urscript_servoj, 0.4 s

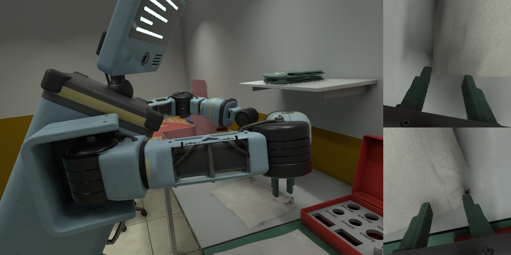R joints 122 19 -100 77 94 -80 -31, 581 -83 54, -1 2 -100, 100 -2 -1, 42. L joints 123 24 -102 82 94 -80 -33, 577 125 54, 0 0 -100, -100 0 0, 42. Torso joints 356. Base. Camera 134 -691 466, 25 94 -24, 95 -28 -10
servoj([2.1307, 0.3243, -1.7473, 1.3525, 1.6457, -1.3989, -0.5366]) # right
rq_move(159) # right
servoj([2.1527, 0.4252, -1.7768, 1.4319, 1.6399, -1.3962, -0.5724]) # left
rq_move(158) # left
set_torso([0.356])
set_base([0.000, 0.000, 0.0000])

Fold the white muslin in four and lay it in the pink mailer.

servoj([2.1755, 0.3437, -1.7543, 1.3985, 1.6777, -1.4123, -0.5388]) # right
servoj([2.1821, 0.4428, -1.7597, 1.4814, 1.6537, -1.4262, -0.5219]) # left
